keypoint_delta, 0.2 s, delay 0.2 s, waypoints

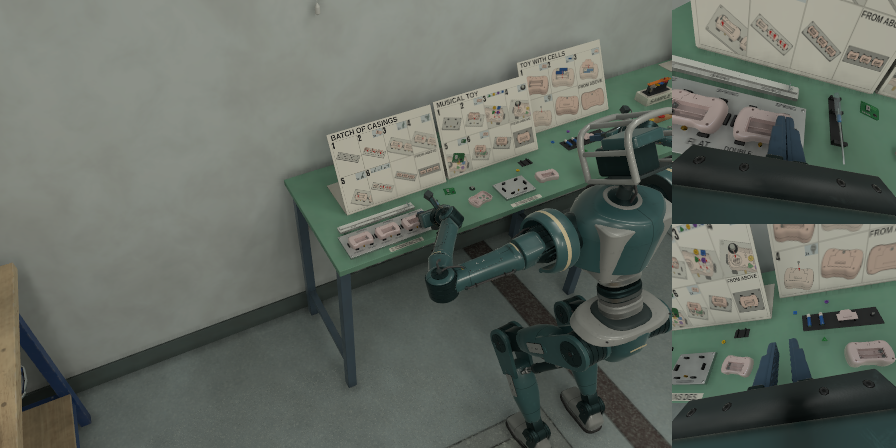R 888 1269 1762, -44 56 70, 85 1 53, 16. L 223 1376 1495, -36 58 74, 90 0 43, 0. Base. Camera 2242, -4 68 73, 100 6 0

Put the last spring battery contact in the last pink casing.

R500500500 L501502500498501499498501499 B500500500
